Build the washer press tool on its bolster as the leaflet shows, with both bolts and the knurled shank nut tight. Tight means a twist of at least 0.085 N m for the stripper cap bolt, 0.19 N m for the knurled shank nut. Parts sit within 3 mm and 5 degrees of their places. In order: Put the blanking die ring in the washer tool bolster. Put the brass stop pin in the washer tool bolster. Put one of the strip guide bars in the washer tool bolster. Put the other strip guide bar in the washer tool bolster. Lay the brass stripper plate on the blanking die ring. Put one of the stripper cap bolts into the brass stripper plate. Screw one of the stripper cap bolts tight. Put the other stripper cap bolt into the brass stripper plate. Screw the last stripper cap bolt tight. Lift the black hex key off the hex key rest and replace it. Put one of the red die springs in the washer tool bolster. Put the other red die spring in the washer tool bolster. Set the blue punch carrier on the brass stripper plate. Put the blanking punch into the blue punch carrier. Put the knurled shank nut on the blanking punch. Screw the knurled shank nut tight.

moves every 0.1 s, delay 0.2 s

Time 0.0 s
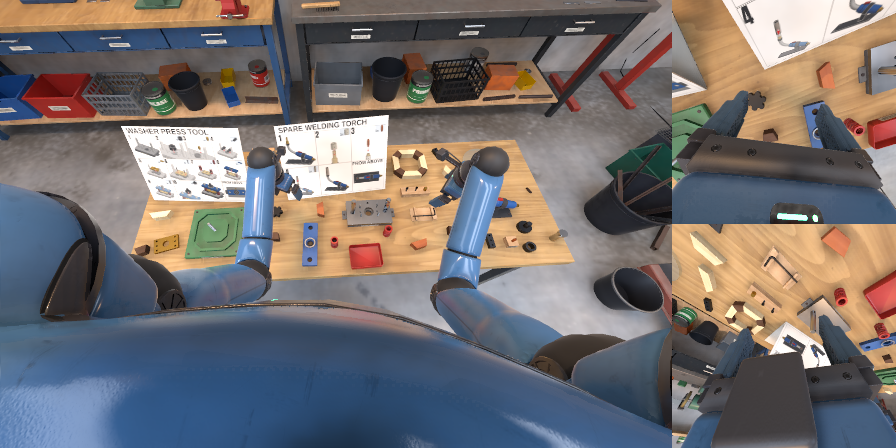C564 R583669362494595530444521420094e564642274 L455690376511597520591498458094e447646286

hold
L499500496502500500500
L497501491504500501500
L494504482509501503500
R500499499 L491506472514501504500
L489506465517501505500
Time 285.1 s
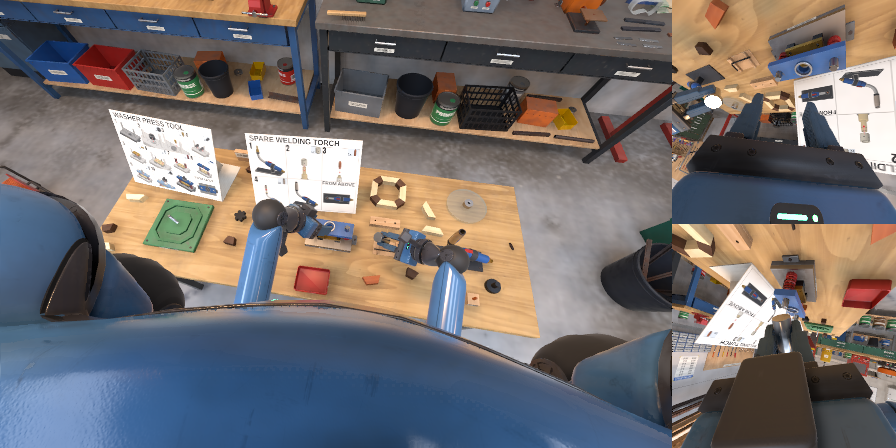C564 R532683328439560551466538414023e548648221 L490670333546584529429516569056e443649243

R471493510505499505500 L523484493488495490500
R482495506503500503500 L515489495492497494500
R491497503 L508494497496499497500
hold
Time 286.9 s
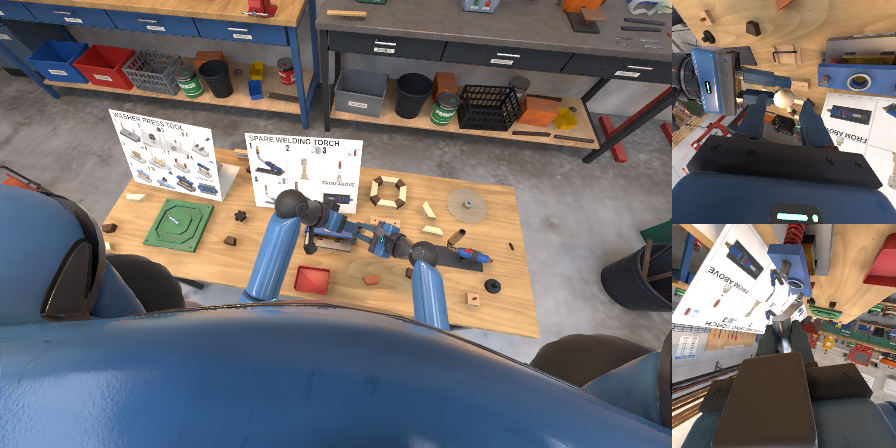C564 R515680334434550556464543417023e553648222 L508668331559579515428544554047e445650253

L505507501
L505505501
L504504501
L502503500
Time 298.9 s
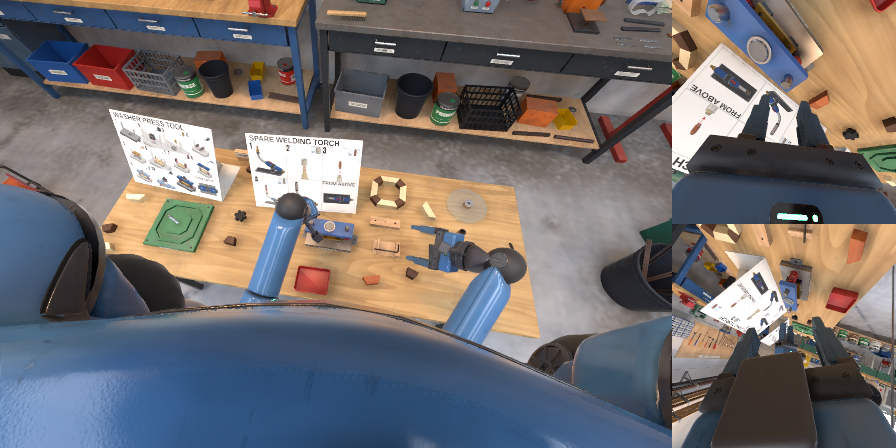C564 R554665316443568547488550414076e544649226 L473687349506592539413524458039e445650251

R545521491498490485500 L464479498512471483500
R545522491497490485500 L465479496508472484500
R548522491496489484500 L470483496504475486500
R551523491496488484500 L475487497501480489500
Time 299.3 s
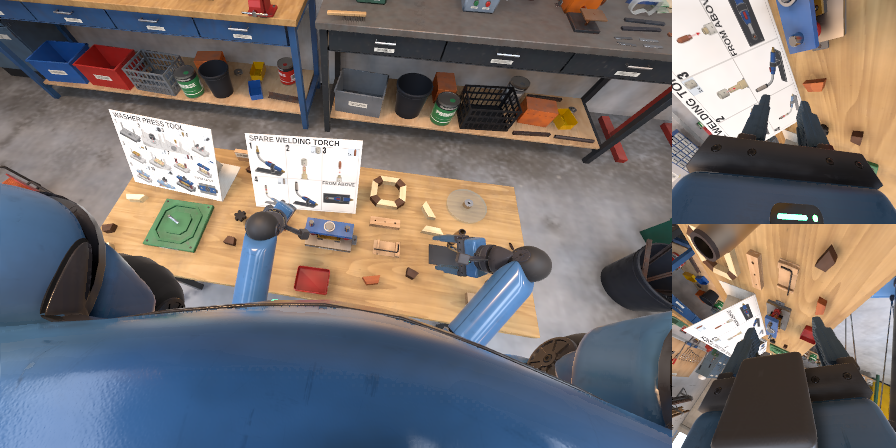C564 R575675312454580538513548413076e549650234 L458677348507579561447554435039e444647235

R552524490496487484500 L482490498500485493500
R551523490495486485500 L488494499500490496500
R548521490494487486500 L494497499500495498500
R547520490494488486500
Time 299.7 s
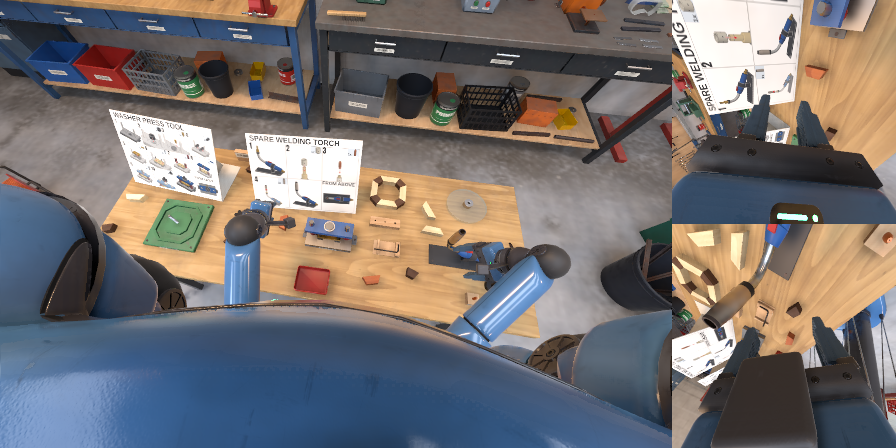C564 R597685307468591526539538416076e556650242 L446671347500576565480563425039e447646231

R546520490494488487500 L500500500
R545520491494487488500
R546521491494487488500
R544523492493488488500
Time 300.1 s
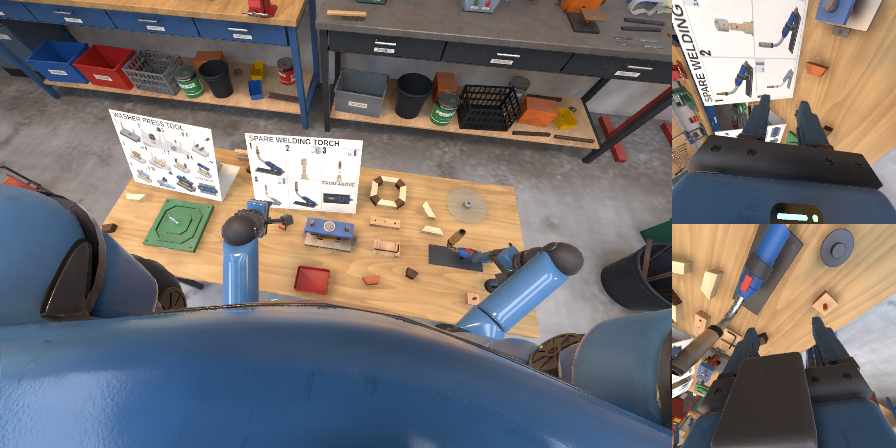C564 R620695302485598512562519424076e567649249 L445670346499576565484564424039e447646231

R535524493494490491500
R524522495496493494500
R513517497498496496500
R505511499
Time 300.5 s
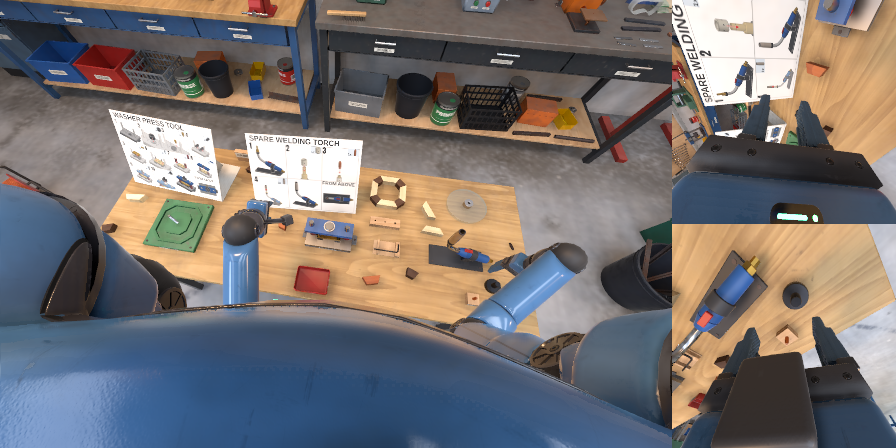C564 R636704299496600502575504434076e572647252 L445670346499576565484564424039e447646231

R501505500
hold
hold
hold
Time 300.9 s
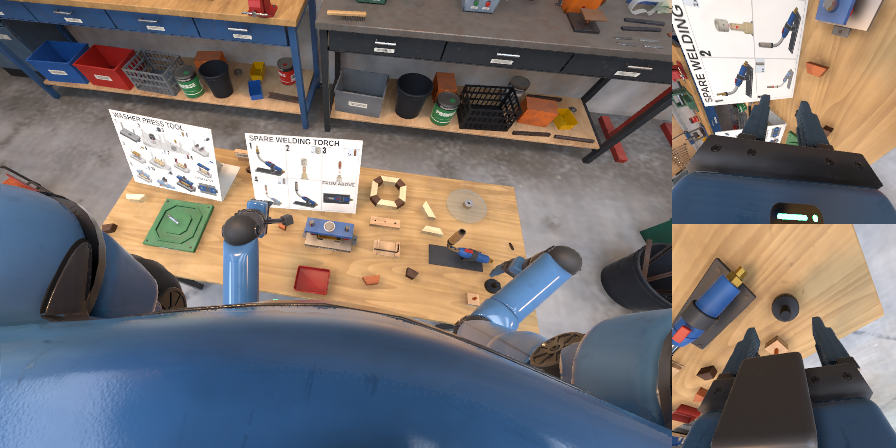C564 R640709298499600500577501436076e574647253 L445670346499576565484564424039e447646231

R500504500500500500492
R501509500
R502514500
R502519500
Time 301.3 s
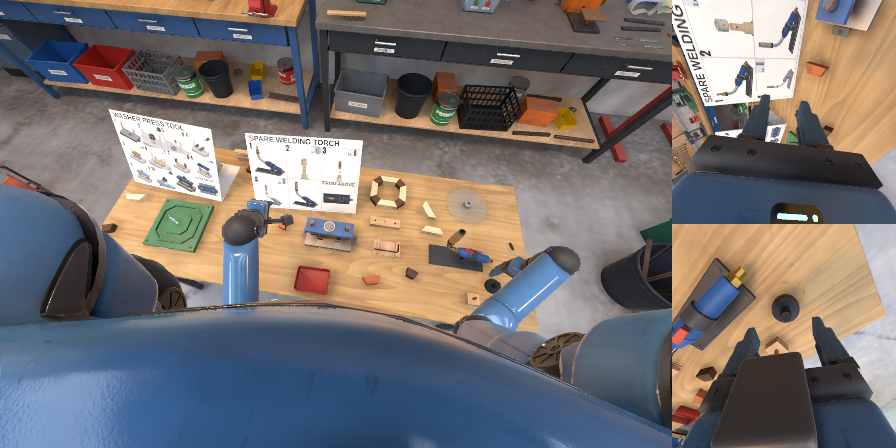C564 R640711299499600500577501436076e574646253 L445670346499576565484564424039e447646231

R501520500
R501519500500500499500
R501518500
R500517500
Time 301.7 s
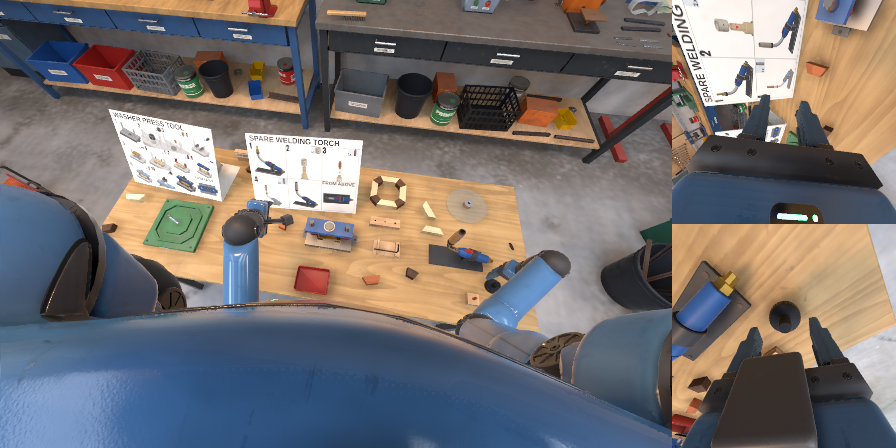C564 R640719298499600500577501436068e575646254 L445670346499576565484564424039e447646231

R500515500
R500513500
R499510500
R499506500
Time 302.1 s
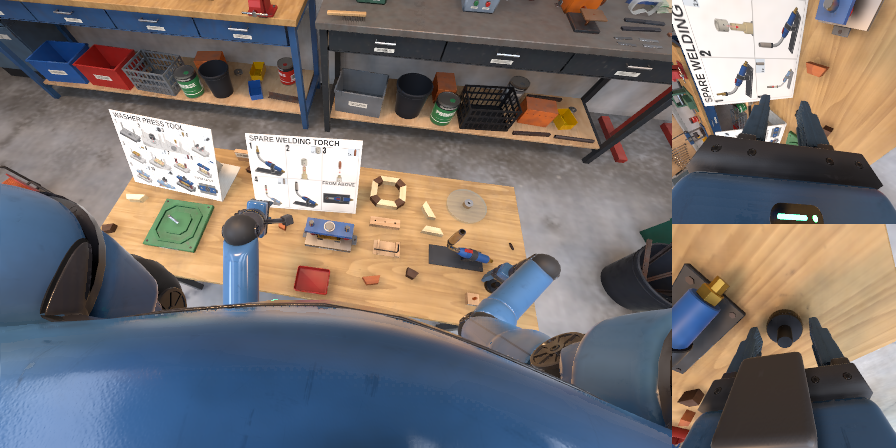C564 R640726299500600500577500436068e577645255 L445670346499576565484564424039e447646231

R500502500
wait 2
R500500500500500500460
R500500500500500500460
R500500500500500500460
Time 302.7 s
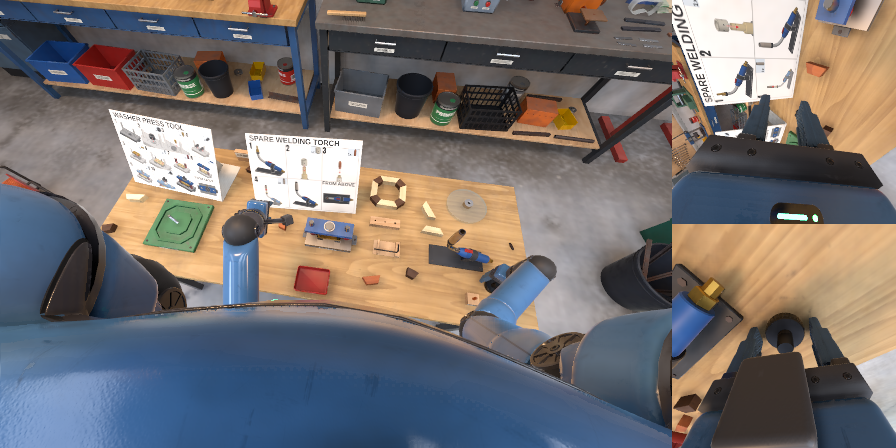C564 R640729299500600500577500436068e577645256 L445670346499576565484564424039e447646231

hold
R500499500500500500460
R500499500500500500490
R500499500500500500490
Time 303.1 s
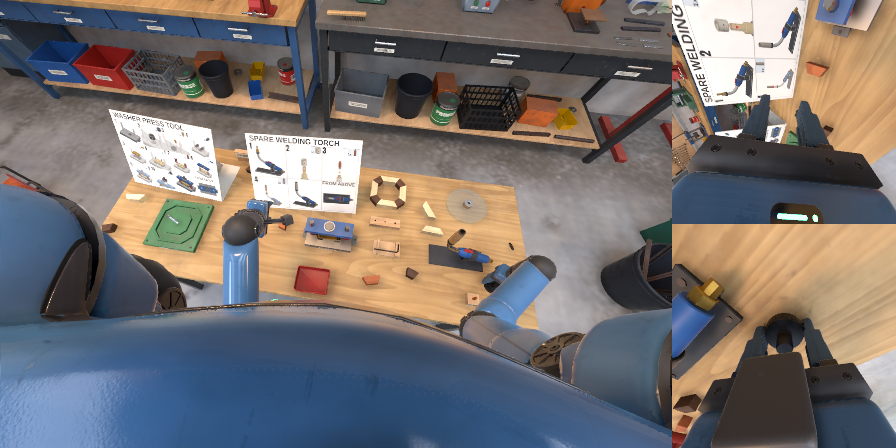C564 R640729299500600500577500436052e577645256 L445670346499576565484564424039e447646231

R500499500500500500490
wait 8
R500492500 L495497500500498500500
R500484500 L489494501500497500500
R499475499500499500500 L482489503500495500500
R496466498500498500500 L474485504499492500500
R490466497500493500500 L466481505499490500500
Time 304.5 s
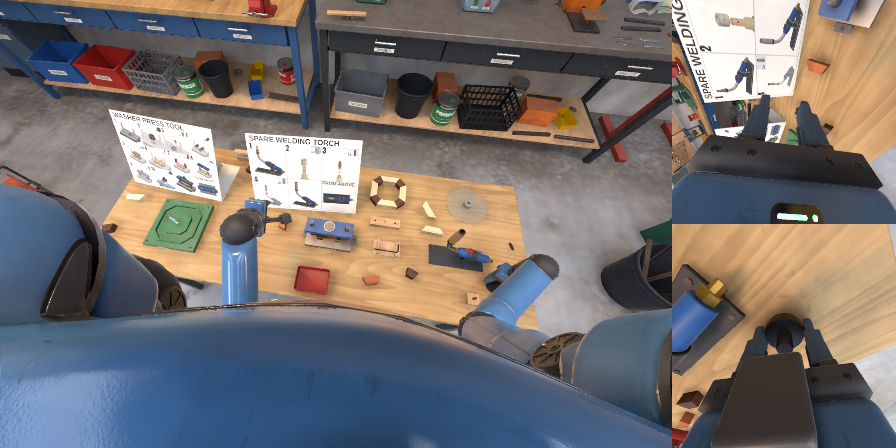C564 R640725299500600500577500436052e576646255 L443669347497576564486564424039e448647232

R481472495500487501500 L462479505500489500500
R469480492499479501500 L465480505500489500500
R458487489499472500500 L471483504500491500500
R452492488500467500500 L479488502500494500500
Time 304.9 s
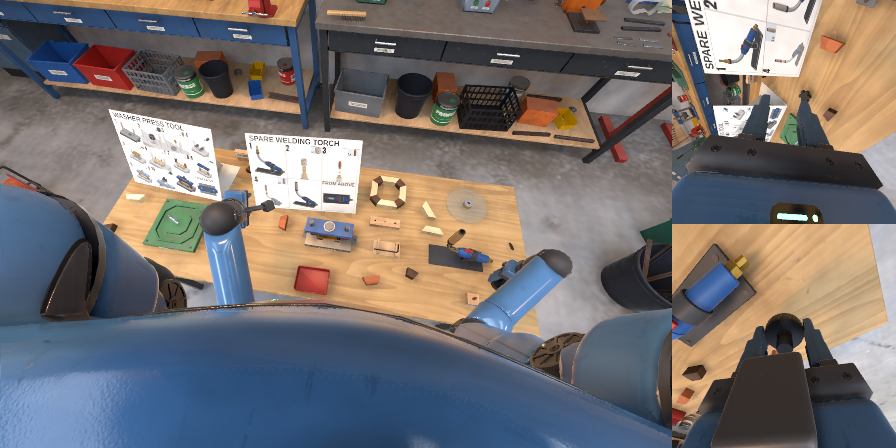C564 R636712297500600501584500445052e570648251 L429661349489577563497563423039e450648240

R449494489500465500500 L487493501500496501500
R447495491500464500500 L493496500
R447495494500464501500 L498499500500499500500
R448495497500465501500
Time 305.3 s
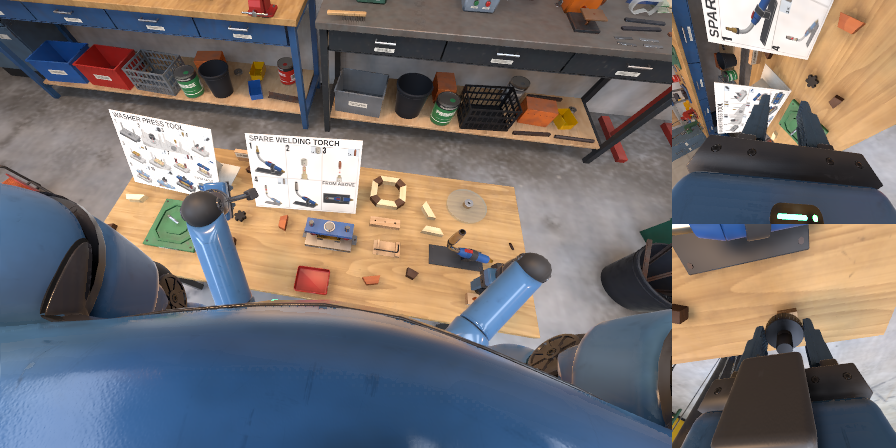C564 R616707292500600500600499491052e555650240 L420655350482577562505563423039e450650247

R448496500500465501500
R450496502500466501500
R452496504500467501500
R450495508500467501500
